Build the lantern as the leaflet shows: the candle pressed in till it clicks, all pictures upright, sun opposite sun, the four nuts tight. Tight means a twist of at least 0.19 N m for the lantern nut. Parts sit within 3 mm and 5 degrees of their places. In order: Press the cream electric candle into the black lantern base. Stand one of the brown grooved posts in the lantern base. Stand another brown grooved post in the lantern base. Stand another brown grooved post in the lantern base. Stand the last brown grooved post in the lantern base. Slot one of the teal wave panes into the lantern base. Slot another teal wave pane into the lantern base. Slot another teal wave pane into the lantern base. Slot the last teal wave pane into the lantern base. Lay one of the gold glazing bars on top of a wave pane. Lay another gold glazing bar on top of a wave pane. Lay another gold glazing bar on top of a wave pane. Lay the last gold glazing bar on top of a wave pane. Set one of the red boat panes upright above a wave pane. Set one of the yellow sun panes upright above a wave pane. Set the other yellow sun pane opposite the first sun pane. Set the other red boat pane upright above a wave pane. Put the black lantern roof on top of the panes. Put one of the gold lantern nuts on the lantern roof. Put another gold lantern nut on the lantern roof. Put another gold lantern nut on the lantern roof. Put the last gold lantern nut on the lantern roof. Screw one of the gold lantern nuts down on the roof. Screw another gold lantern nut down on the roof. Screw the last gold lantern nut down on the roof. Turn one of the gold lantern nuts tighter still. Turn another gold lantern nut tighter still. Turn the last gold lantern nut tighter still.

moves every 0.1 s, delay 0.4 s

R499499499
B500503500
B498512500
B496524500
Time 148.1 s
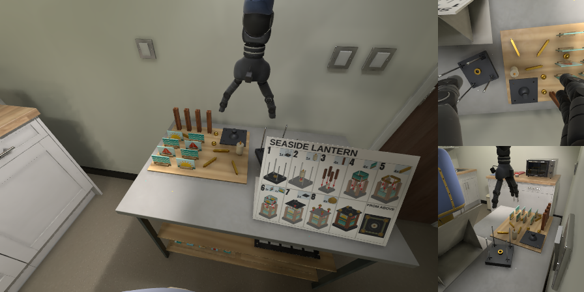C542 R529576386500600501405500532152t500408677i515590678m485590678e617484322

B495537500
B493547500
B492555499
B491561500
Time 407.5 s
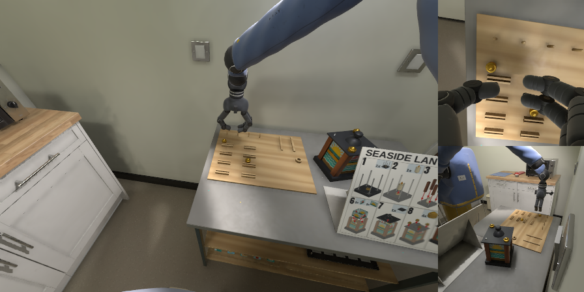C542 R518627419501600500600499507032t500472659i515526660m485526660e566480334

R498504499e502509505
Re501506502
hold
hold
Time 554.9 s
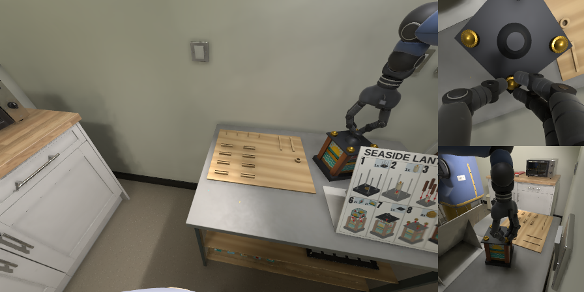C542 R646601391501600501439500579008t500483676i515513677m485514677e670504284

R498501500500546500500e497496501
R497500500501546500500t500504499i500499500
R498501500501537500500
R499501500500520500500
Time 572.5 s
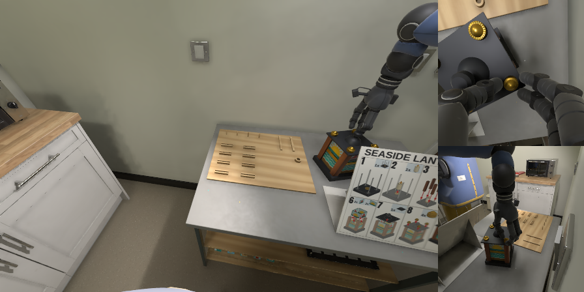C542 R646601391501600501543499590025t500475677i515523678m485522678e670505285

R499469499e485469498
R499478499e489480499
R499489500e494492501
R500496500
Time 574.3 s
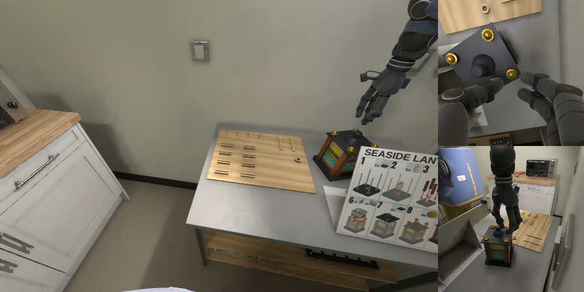C542 R645587390501600501543499590027t500474677i515524679m485524679e663487283

Rt500472494i500529495m500530494
Ri500516495m500518495
Rt500496499i500508498m500508498
Rt500498499
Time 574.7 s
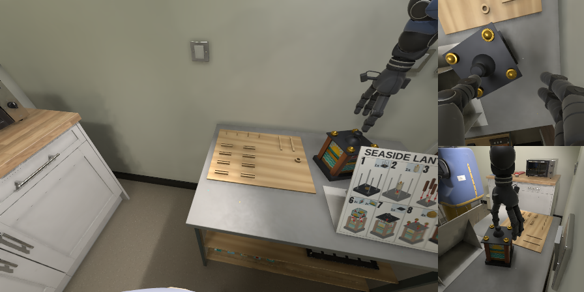C542 R645587390501600501543499590131t500420681i515575682m485573683e663488283

R499498499500499500500t500507499i500493500m500493500
R499498499500496500500t500512499i500488500m500488500e497497502
R499499500500494500500t500511499i500489499m500489499e494492502
R498498500500494500500t500509499i500490499m500490499
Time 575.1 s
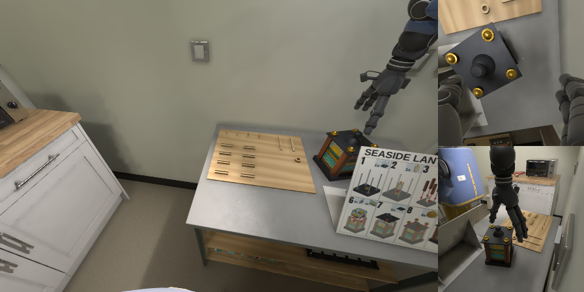C542 R645587390501600501543499590152t500408677i515591678m485591678e663488283

R498499499500492500500t500507500i500489500m500489500e495494501
R499499499500487500500t500506500i500488500m500488500
R499498499500483500500t500506500i500488500m500488500
R499498499500482500500t500507500i500488500m500488500
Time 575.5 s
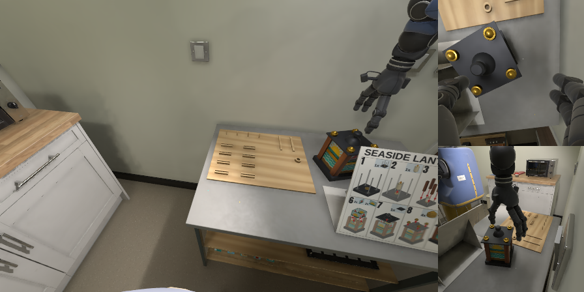C542 R645587391500600501536499593132t500422676i515576678m485576678e661485283

R499499499500480500500t500508500i500488500m500488500
R499499499500477500500t500508500i500488500m500488500e496496501
R499499499501475500500t500509500i500488499m500488499
R498498500501474500500t500509500i500488493m500488493e500502502
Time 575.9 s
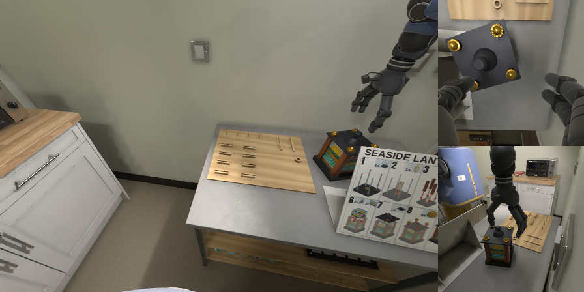C542 R645587391500600500515500599109t500430677i515561678m485561678e660482282

R498498499500474500500t500510500i500488487m500488488
R499499499500474499500t500510500i500488484m500487484
R499498500500473499500t500510498i500489489m500489489
R498498499500473500500t500512490i500489495m500490494
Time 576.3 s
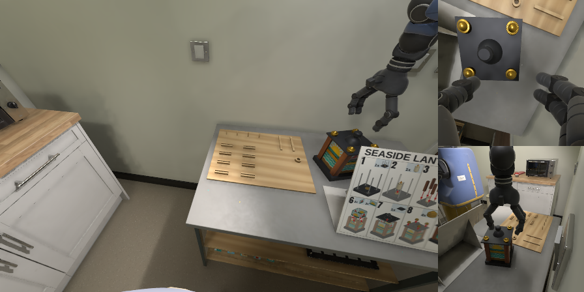C542 R646587391500600501480499598082t500441677i515545676m485546676e659480282

R498499499500474500500t500512485i500491498m500492498e495495503
R499499499500474500500t500512485
R499499499500474500500t500510491i500497500
R499499499500474500500t500508496i500499500e499502503
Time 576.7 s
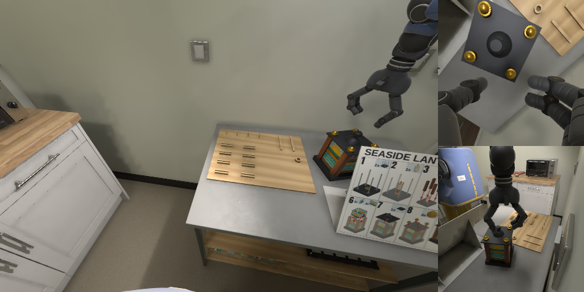C542 R645587391501600501444499583053t500455673i515530661m485531661e658479282

R499499499500475500500t500506499m500499500
R499499500500478500500t500505500e505509503
R499498500500481500500
R499499499500482500500e503507503
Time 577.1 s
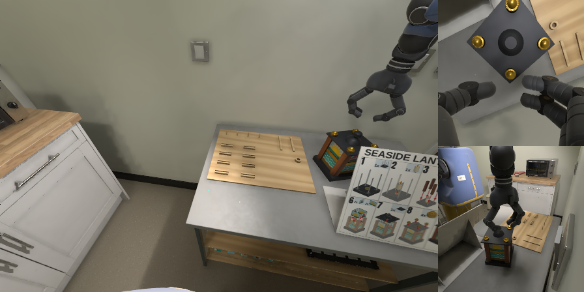C542 R646588391500600501417500555034t500469658i515525660m485525660e656477282

R498498499500484499500
R498498499500489499500
R499498500500492500500
R499499499500494500500
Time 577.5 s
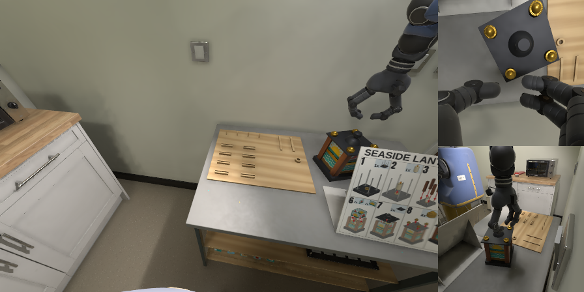C542 R646588391500600501404500528029t500474658i515525660m485525660e657478282

R499501499500495500500
R498503499
R498507500
R499510500
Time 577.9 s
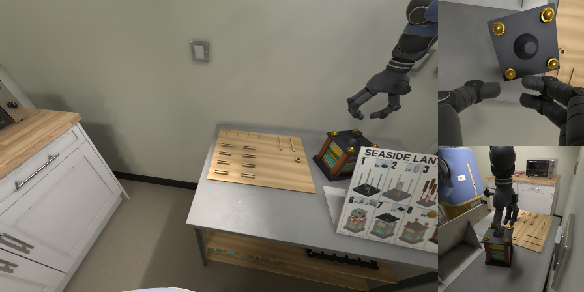C542 R646588391500600501401500515028t500474658i515525660m485525660e657478282

R499511499
R499511499
R498510499e508515503
R498511499e510519503
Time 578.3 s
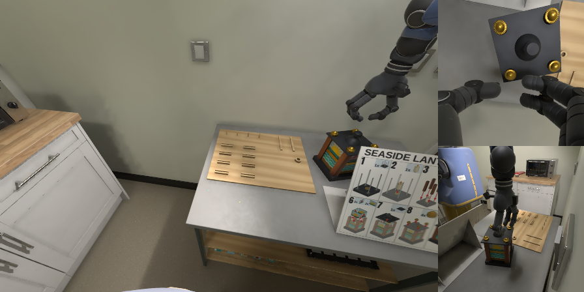C542 R646591391500600501401500512028t500474658i515525660m485525660e657479283

R499511499e509517503
R499509500
R499505500
R498502499
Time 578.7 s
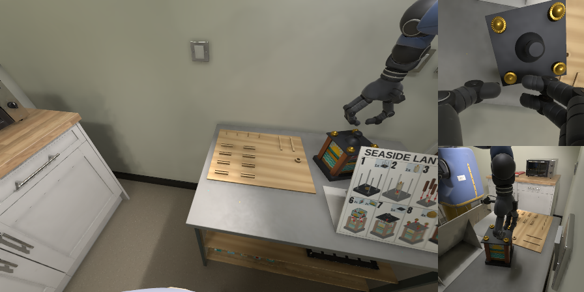C542 R646596391500600501401500512028t500474658i515525660m485525660e660484283

hold
hold
hold
R499505499
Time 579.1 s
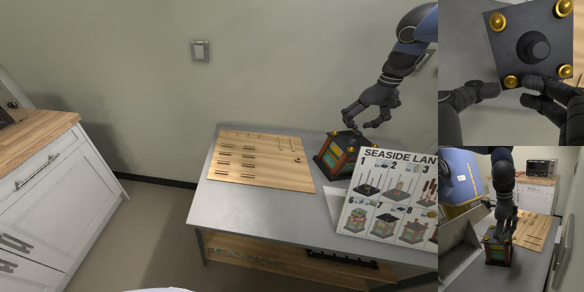C542 R646600391500600501401500512028t500474658i515525660m485525660e661486284

R499511499
R499514499
R499511500
R499506499
hold
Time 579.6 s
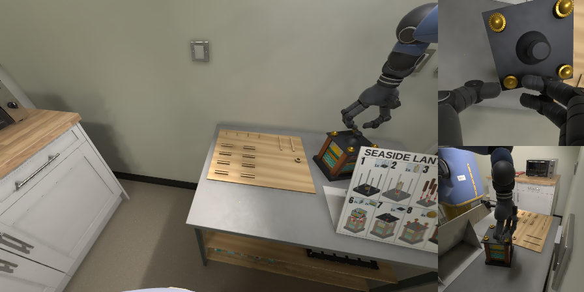C542 R646601391500600501401500512028t500474658i515525660m485525660e662488285

hold
hold
Rt500503500i500496500m500496500
Rt500504500i500495500m500495500
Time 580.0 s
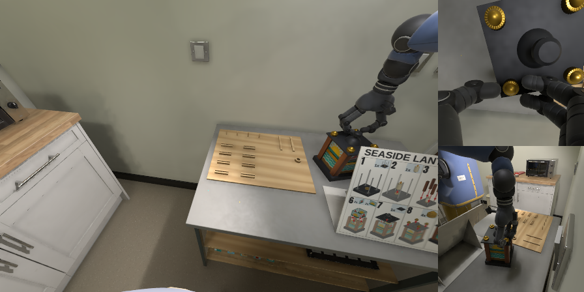C542 R646606391500600501401500512028t500474658i515525660m485525660e662490285

Ri500495500
Rt500503500i500495500m500495500
Rt500503500i500495500m500495500
Rt500503500i500495500m500495500
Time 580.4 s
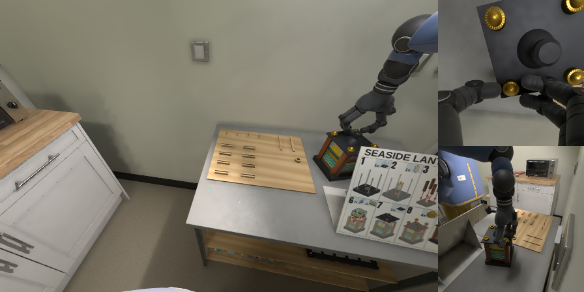C542 R646606391500600501401500512023t500476658i515522660m485522660e663490285

Rt500499500i500495500m500495500
Rt500498500i500495500m500495500
Rt500500499i500499500m500501500
Rt500506497i500497498m500498498
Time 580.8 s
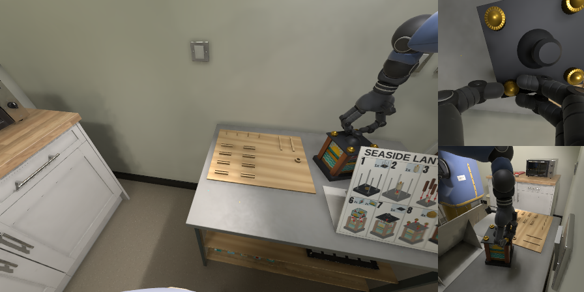C542 R646606391500600501401500512015t500479659i515516660m485516660e663490285

Rt500511495i500494496m500494496
Ri500493496
Ri500492496m500492497
hold
R499499500501503500500m500492496
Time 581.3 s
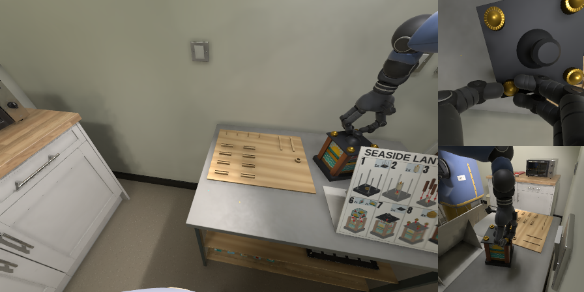C542 R646606391500600501401500512012t500480658i515514660m485514660e663490285

R499499500501516500500
R499499499500531500500t500510496i500491495m500491496e504510503
R499499499500540500500t500511495i500490494m500490495
R498499500500542500500t500512495i500489494m500489494
R499500499500541500500t500512494i500489493m500488493e504513503
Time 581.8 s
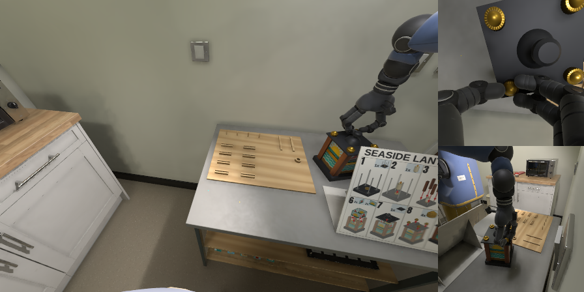C542 R646606391500600502401500516012t500480658i515514661m485514660e664491284

R498500500500541500500
R498499500500542500500
R499499500500542500500e504512504
R499500500500542500500
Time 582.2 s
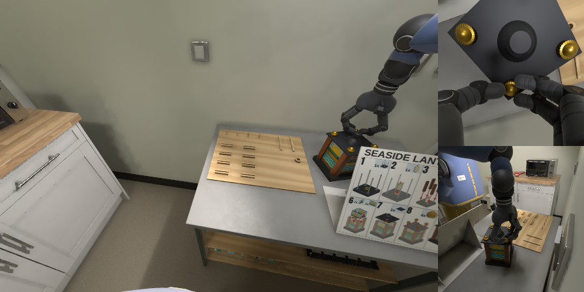C542 R646606391500600501425499566011t500480658i515514661m485515660e666495284

R499500501500540500500e498500504
R500500501500526500500t500512495i500492495m500484492
R500500500500511500500i500495497m500484491e497496501
hold
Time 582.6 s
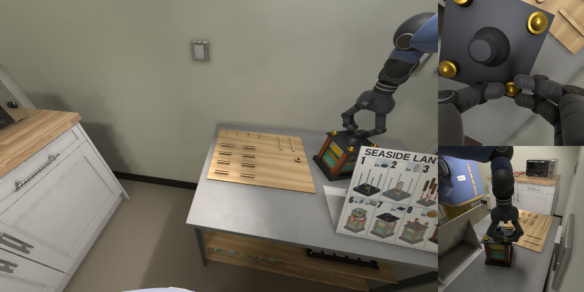C542 R646605391501600501473499596012t500480658i515512660m485517661e667499285

Ri500497499m500484491
Rt500509495i500498499m500488493
R500499500t500503499i500499500m500496498
R500499500500497500500t500499500i500501500m500501500
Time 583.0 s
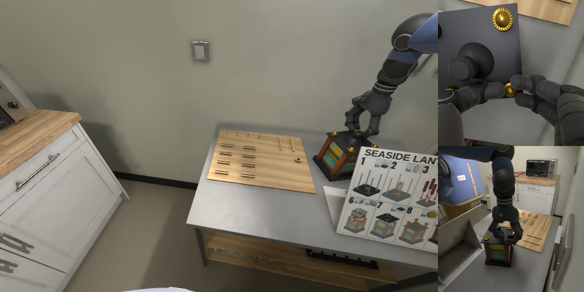C542 R646605391501600501504499600010t500480658i515508657m485517661e666496285

R500499499500480500500t500498500i500503500m500502500
R501499499500461500500t500496500i500504500m500504500e496493501
R501498499500450500500t500495500i500505500m500505500
R500498499500448500500t500496501i500511502e492489502
R500499500500448500500t500499500i500512502m500502499
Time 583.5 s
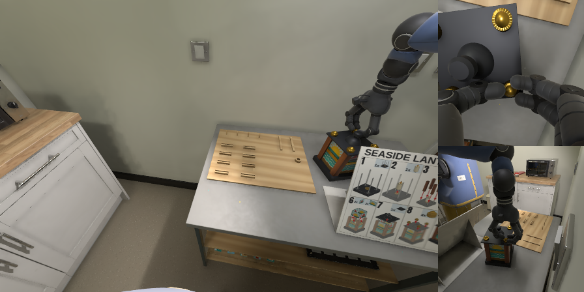C542 R645605391500600501499499600011t500480658i515508658m485517661e666496285

R499498500500449499500t500502500i500508502m500500499e491488503
R499498500500449500500i500502501
R498499499500452500500e492490503
R499500499501470500500
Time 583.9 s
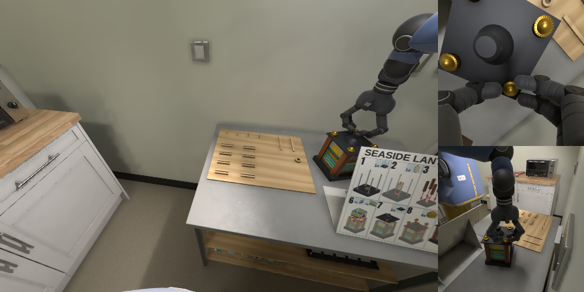C542 R646605391500600501428499569024t500475659i515520659m485522661e663490285

R499499499501489500500
hold
hold
hold
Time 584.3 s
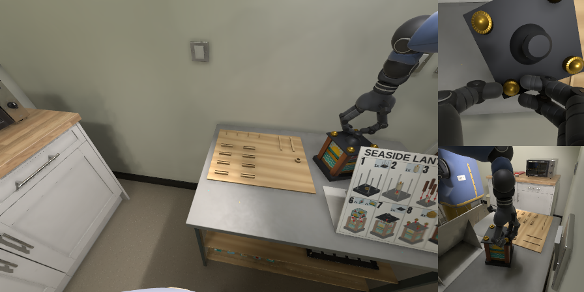C542 R646606391500600501401500516023t500477658i515522660m485522660e660486285

hold
R498498499t500505500i500495500m500495500
hold
Rt500501500i500495500m500495500
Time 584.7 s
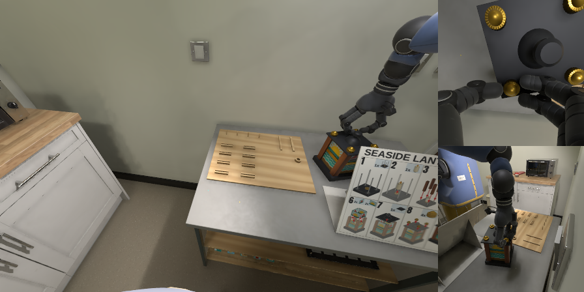C542 R646606391500600501401500512022t500477658i515522660m485522660e660486285

Rt500498500i500495500m500495500
Ri500495500m500495500
Ri500495500m500495500
Ri500499500m500498500
Rt500506497i500497498m500497498
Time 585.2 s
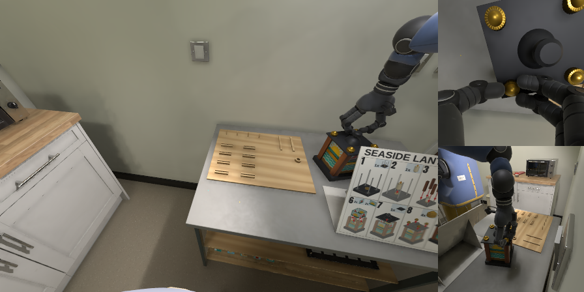C542 R646606391500600502401500513015t500479659i515516660m485516660e660486285

Rt500511495i500493496m500493496
Rt500514493i500490494m500490494
hold
Rt500513493i500488493m500488493
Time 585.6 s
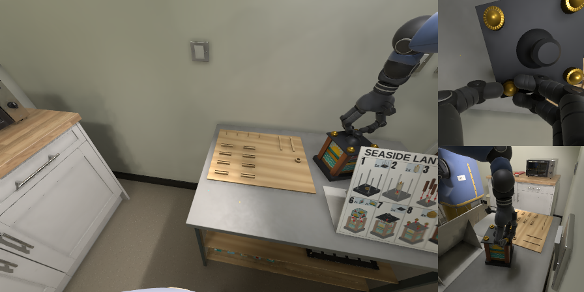C542 R646606391500600501401500513013t500478659i515514660m485514661e660486285

R499499500500509499500e505512504
R499499500500524499500e511521503
R499499499500536500500t500512495i500489495m500489494
R499499500500541500500t500513494i500489494m500486493
R499499501500542500500m500484491
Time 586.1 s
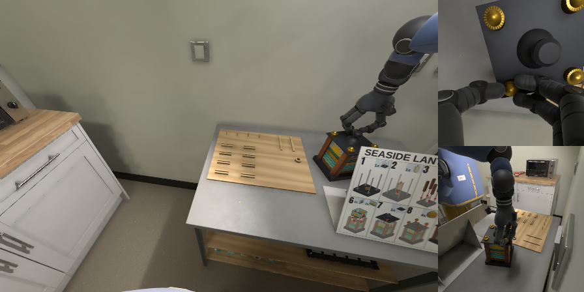C542 R646606391500600501401500517011t500480658i515514660m485514661e661487285

R499499501500542500500m500483490e502508503
R500500501500543500500i500494495m500482490e500504503
R500500501500543500500i500497498
R500500501500542500500
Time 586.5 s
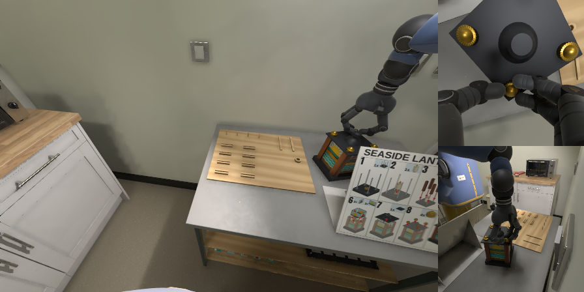C542 R646606391501600501424500565011t500480658i515510660m485517662e665494285

R500500502500542501500i500500499m500481489e504513503
R501500502500533501500
R501499501500518500500i500504502m500480488
hold
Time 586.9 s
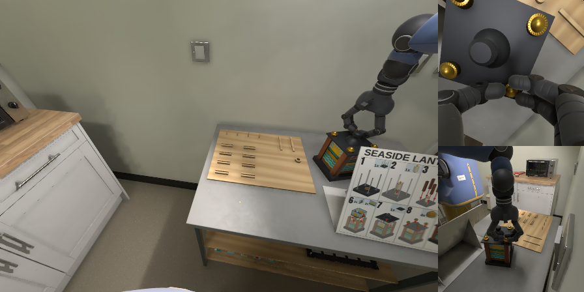C542 R646606391501600501474499596008t500481658i515504657m485518662e667496285

Ri500506504
hold
Rt500506497i500503502m500489494
Rt500499500i500500499m500499500
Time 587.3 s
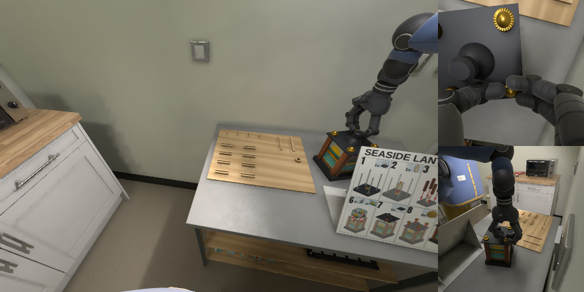C542 R645605391501600501503499600007t500481658i515502655m485518662e667498285

R501498500500490500500t500498500i500502500m500501500
R501498500500470500500t500497500i500504500m500503500e496495502
R501498500500455500500t500496500i500505500m500505500
R502497500500450500500t500494500i500512502m500505499e493489502
R502498500500449500500i500515503m500502498
R501497500500448500500t500498500i500519505e492488502
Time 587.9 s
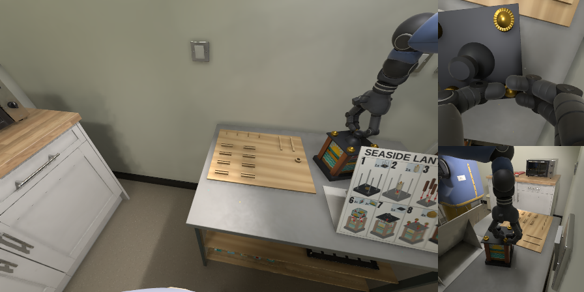C542 R645605391501600501484499599010t500479658i515503655m485519662e667496285

R500498501500448500500t500503500i500518505m500499499
R499499501500449500500i500508503e491488503
R499499499500460500500i500499501
R499498499501480500500i500496500
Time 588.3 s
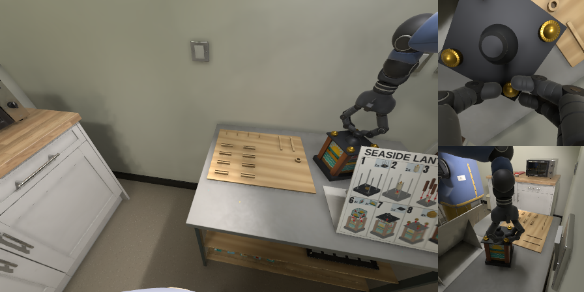C542 R646605391500600501428499570022t500474658i515514656m485523661e664491285

Ri500496500
R499499499
R498499499500500499500
hold
